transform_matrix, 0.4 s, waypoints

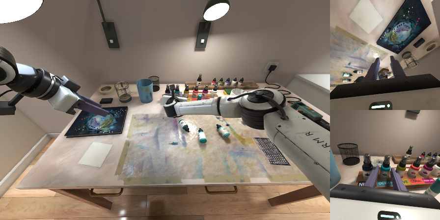R 762 -101 56, 93 -22 -29, -23 -97 -1, 42. L 482 237 172, 47 -24 -85, 66 74 15, 40. Base. Head -2 42. Camera 154 -3 458, 74 -3 -67, -3 -100 0
right matrix: 0.283 -0.228 0.932 0.762 -0.075 -0.974 -0.215 -0.101 0.956 -0.009 -0.293 0.056; gripper: 0.042
left matrix: -0.590 0.658 0.468 0.482 0.629 0.738 -0.244 0.237 -0.506 0.151 -0.850 0.172; gripper: 0.040
base: 0.000 0.000 0.000
head: -0.034 0.732

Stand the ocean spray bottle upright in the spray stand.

right matrix: 0.286 -0.228 0.931 0.698 -0.066 -0.974 -0.218 -0.086 0.956 0.001 -0.293 0.093; gripper: 0.070
left matrix: -0.587 0.665 0.462 0.482 0.640 0.730 -0.240 0.237 -0.497 0.155 -0.854 0.172
base: 0.001 0.000 0.000
head: -0.032 0.731
